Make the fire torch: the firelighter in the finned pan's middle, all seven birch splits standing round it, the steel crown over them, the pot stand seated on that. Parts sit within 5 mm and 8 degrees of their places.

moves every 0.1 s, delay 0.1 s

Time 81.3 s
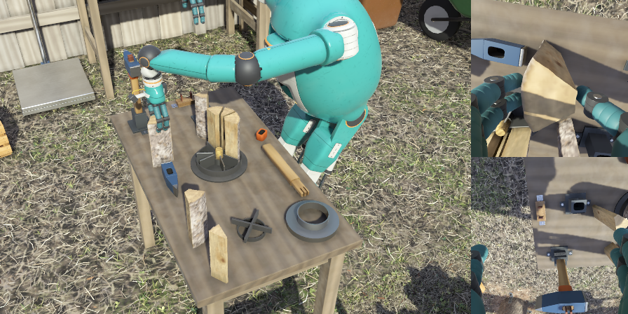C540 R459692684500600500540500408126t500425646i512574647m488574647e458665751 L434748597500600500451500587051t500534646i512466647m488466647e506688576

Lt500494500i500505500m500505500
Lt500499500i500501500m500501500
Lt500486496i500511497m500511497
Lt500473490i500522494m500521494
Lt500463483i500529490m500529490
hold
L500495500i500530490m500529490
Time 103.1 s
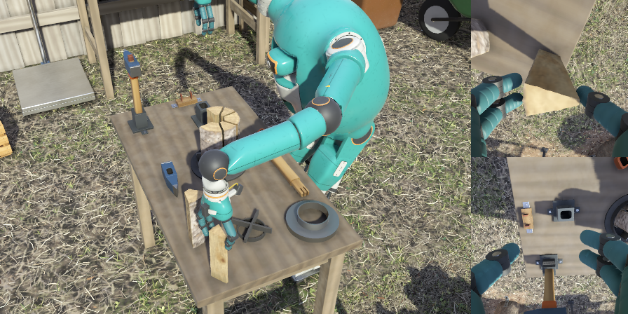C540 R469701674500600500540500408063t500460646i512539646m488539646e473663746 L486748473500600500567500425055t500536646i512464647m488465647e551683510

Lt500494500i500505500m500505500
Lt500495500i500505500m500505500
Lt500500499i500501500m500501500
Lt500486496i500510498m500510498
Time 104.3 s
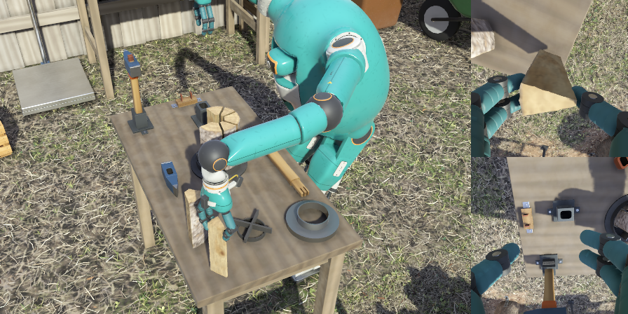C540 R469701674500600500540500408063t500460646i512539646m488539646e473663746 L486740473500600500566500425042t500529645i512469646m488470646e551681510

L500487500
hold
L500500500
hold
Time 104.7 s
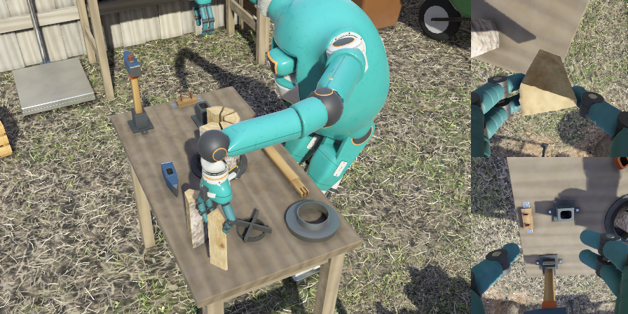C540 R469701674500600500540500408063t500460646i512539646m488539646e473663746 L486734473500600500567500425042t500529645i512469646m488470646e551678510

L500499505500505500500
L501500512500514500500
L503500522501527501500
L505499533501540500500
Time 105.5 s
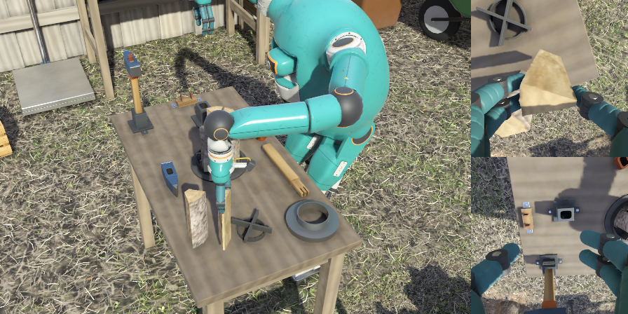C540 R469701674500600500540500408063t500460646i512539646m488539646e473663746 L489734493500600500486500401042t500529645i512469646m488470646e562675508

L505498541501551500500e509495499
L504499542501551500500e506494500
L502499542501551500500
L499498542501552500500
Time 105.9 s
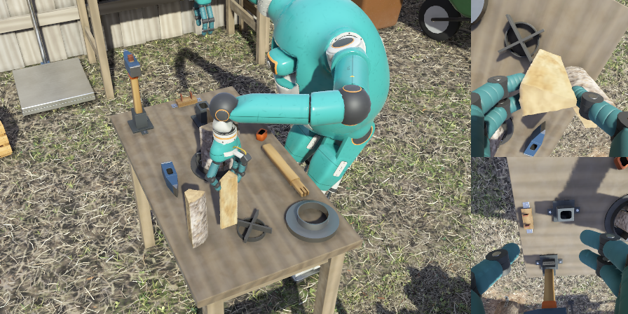C540 R469701674500600500540500408063t500460646i512539646m488539646e473663745 L491733511499600500421500438042t500529645i512469646m488470646e566674507

L496499543501552500500
L492498542501551501500
L489498542501551501500
L485498542500551500500e474502506
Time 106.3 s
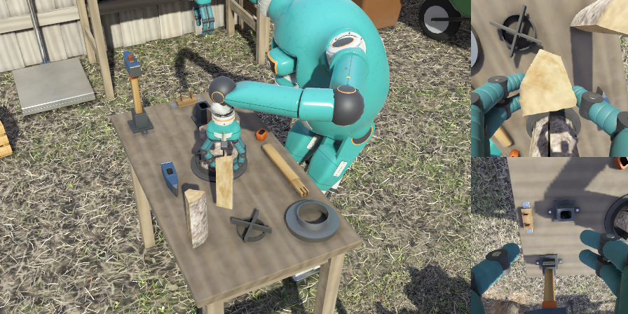C540 R469701674500600500540500408063t500460646i512539646m488539646e473663746 L489733530499600501401499511042t500529645i512469646m488470646e562674508

L481498542500550500500
L478499542500550501500
L475499541501549501500
L471498541500549501500
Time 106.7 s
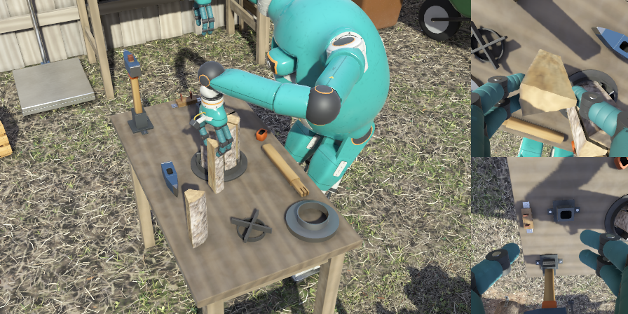C540 R469701674500600500540500408063t500460646i512539646m488539646e473663746 L481732548499600501435498576042t500529645i512469646m488470646e549676511

L468498541500548501500
L467498541500548501500
L467498540500548502500e461501528
L467498539500549502500
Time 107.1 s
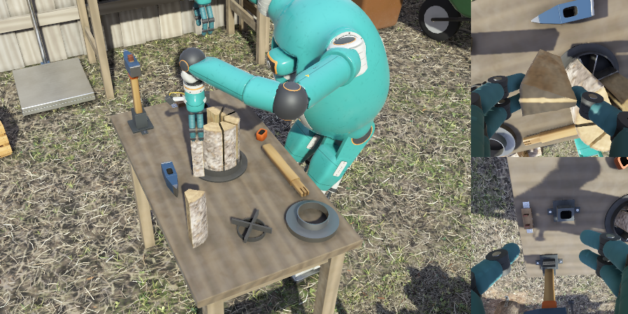C540 R469701674500600500540500408063t500460646i512539646m488539646e473663745 L467732566499600502502498600042t500529645i512469646m488470646e531680521

L470499536500550502500
L473499532500551502500
L485499525499551502500
L503499517499549502500
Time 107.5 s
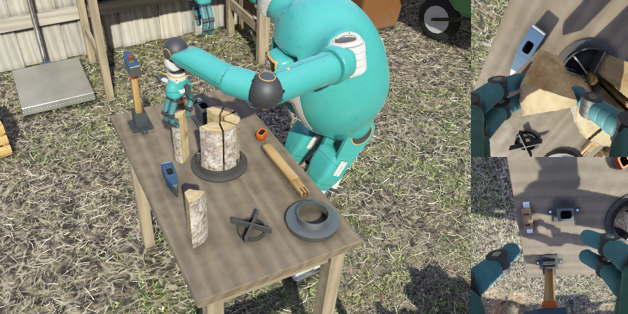C540 R469701674500600500540500408063t500460646i512539646m488539646e473663745 L455731581498600503569499572042t500529645i512469646m488470646e517680534

L517499511500537501500
L525500509500520501500
L522500507500507500500
L511500503
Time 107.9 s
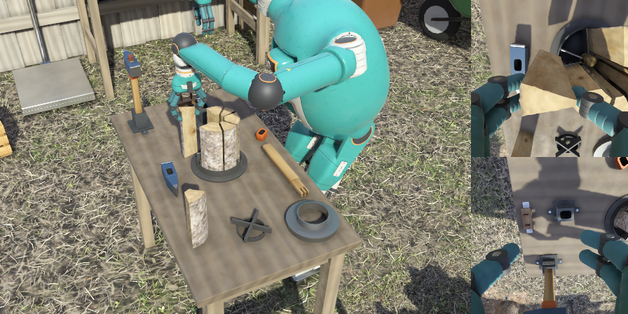C540 R469701674500600500540500408063t500460646i512539646m488539646e473663746 L462731586498600502594501534042t500529645i512469646m488470646e517681534

L503499501
hold
hold
L507503502499501500500
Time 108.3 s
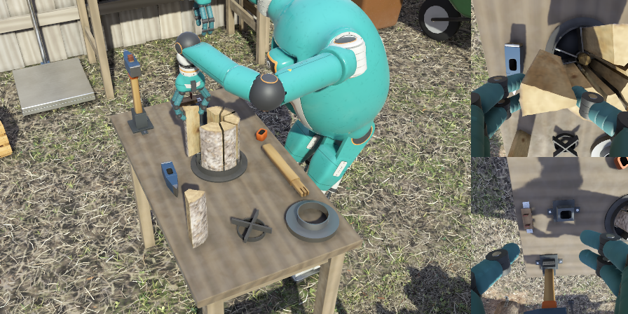C540 R469701674500600500540500408063t500460646i512539646m488539646e473663746 L464731586498600503594501534042t500529645i512469646m488470646e518681533

L514507505498502501500
L516510505
L513512504500501500500
L511512504t500466486
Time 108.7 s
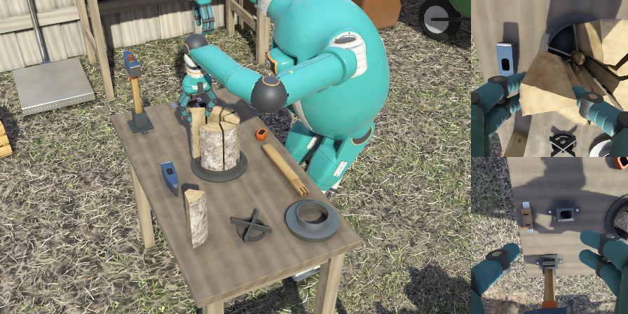C540 R469701674500600500540500408063t500460646i512539646m488539646e473663746 L469734588497600501595502532042t500529645i512469646m488470646e519682531

L510511504
L508508502
L505506501
L503508501
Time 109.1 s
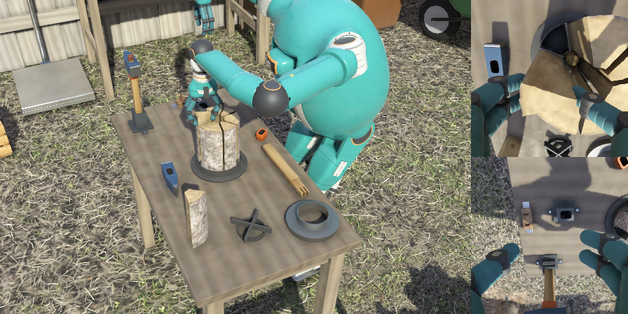C540 R469701674500600500540500408063t500460646i512539646m488539646e473663746 L473739589498600501595502532042t500529645i512469646m488470646e520684530

L501511501
L500513501
L500513500
L500511500
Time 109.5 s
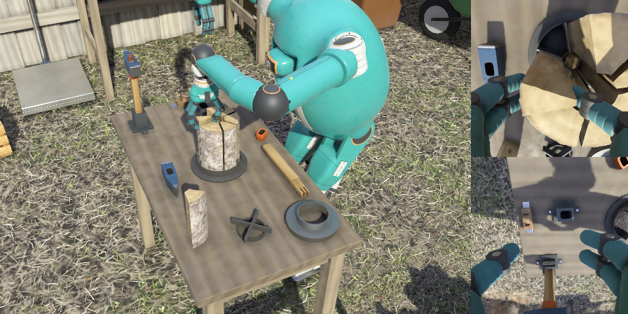C540 R469701674500600500540500408063t500460646i512539646m488539646e473663746 L473744589498600501595502532042t500529645i512469646m488470646e521687530

L500509500
L500505500
hold
hold
hold
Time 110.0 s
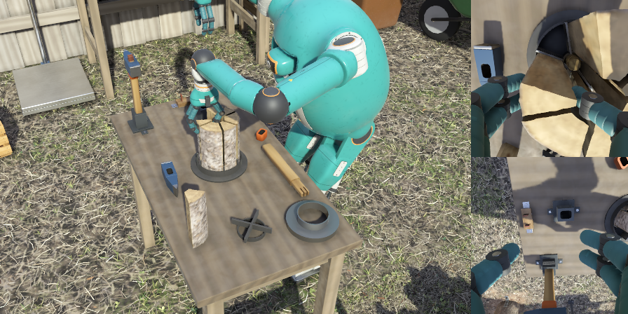C540 R469701674500600500540500408063t500460646i512539646m488539646e473663746 L473747589498600501595502532042t500529645i512469646m488470646e521689530

Lt500482495i500516496m500516496
Lt500501500i500501500m500501500
Lt500501500i500499500m500499500
Lt500502500i500497500m500497500
Lt500503500i500496500m500496500
Lt500508500i500492500m500492500
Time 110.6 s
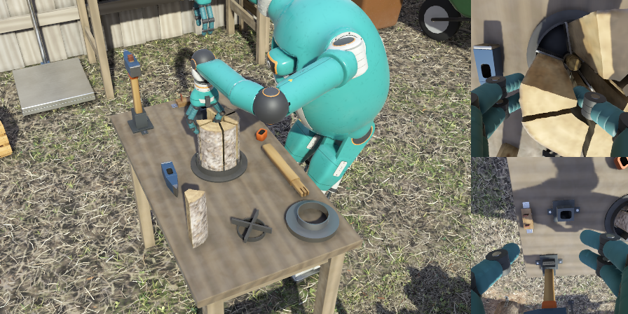C540 R469701674500600500540500408063t500460646i512539646m488539646e473663746 L473747589498600501595502532048t500532645i512467647m488468646e521689530

Lt500508500
Li500496500
Lm500498500
Lt500501501
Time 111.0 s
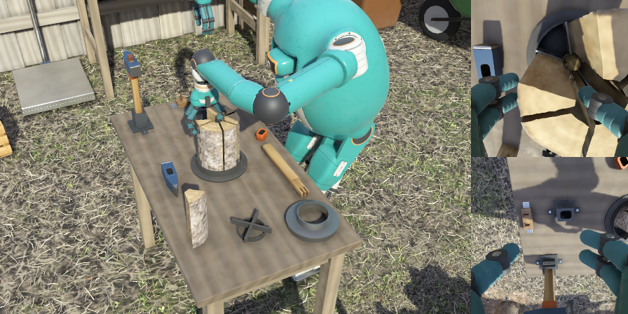C540 R469701674500600500540500408063t500460646i512539646m488539646e473663746 L473747589498600501595502532063t500540645i512461647m488461646e521689530

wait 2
L500493500
L500480499500499500500
L499466492500493500500
L498455479500482499500e510472491
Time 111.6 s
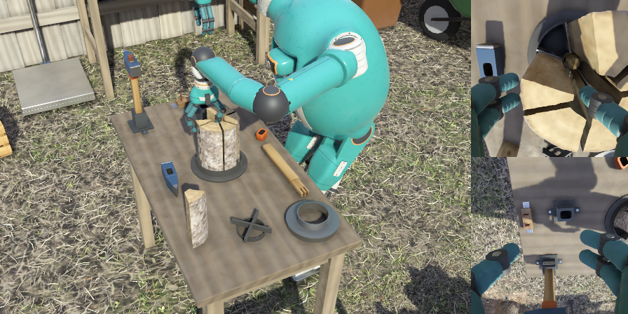C540 R469701674500600500540500408063t500460646i512539646m488539646e473663746 L473743589498600501595502533063t500540646i512461647m488461646e521687529

L497457465500471499500e517472486
L498472454500461499500
L497487447500455499500
L497496445500454499500
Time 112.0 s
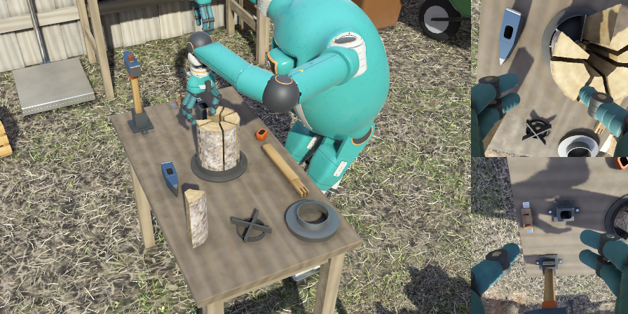C540 R469701674500600500540500408063t500460646i512539646m488539646e473663746 L473727575498600501574501567063t500540646i512461647m488461646e527677524

L497500444500454499500
L497501444500453500500
L497502445500455500500
L497503446499458500500
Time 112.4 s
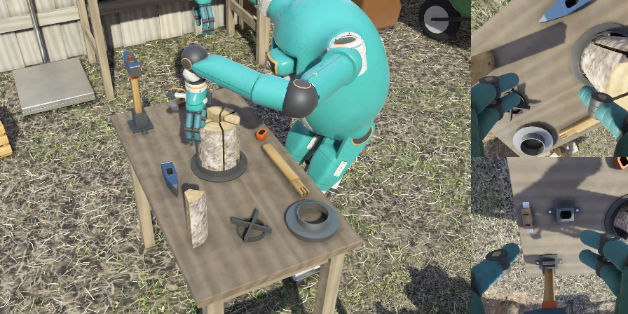C540 R469701674500600500540500408063t500460646i512539646m488539646e473663746 L471726551499600501513499599063t500540646i512461647m488461646e538676517

L497504446499461499500
L497506447499465499500e509498496
L497508449499470500500
L497509451499474500500
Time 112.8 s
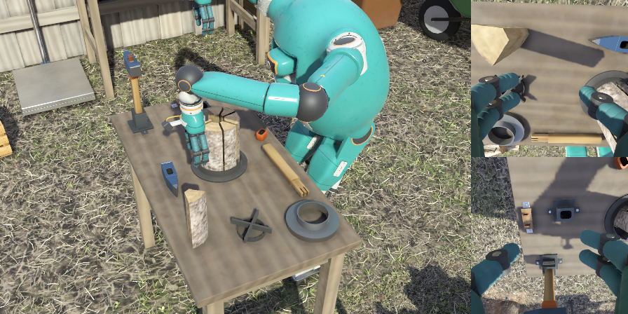C540 R469701674500600500540500408063t500460646i512539646m488539646e473663746 L470728528500600501456500590063t500540646i512461647m488461646e543676514

L498509457499478500500
L498509465499483500500
L499506476499490500500
L500502489499496500500
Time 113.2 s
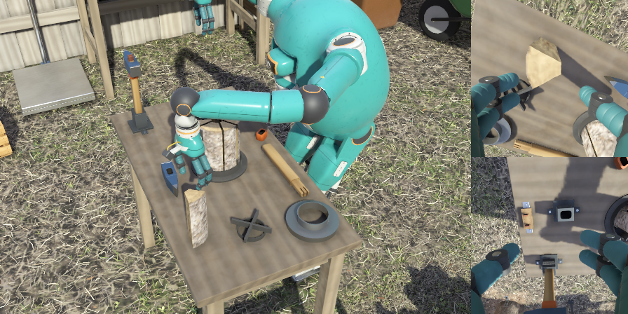C540 R469701674500600500540500408063t500460646i512539646m488539646e473663745 L468731509500600500428500570063t500540646i512461647m488461646e543678514

L500500498
hold
hold
hold
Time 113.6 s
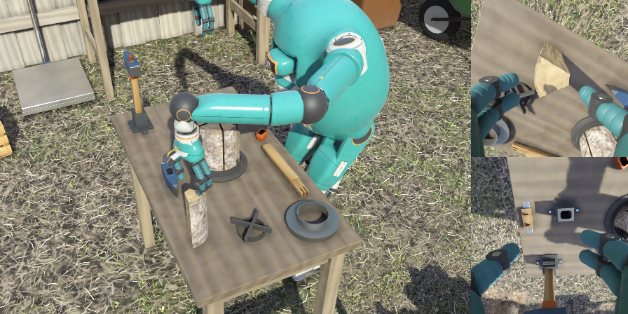C540 R469701674500600500540500408063t500460646i512539646m488539646e473663745 L468732507500600499426501567063t500540646i512461647m488461646e542678514

L500508502501500501500
L500518504501499501500
L500526504
L499529503
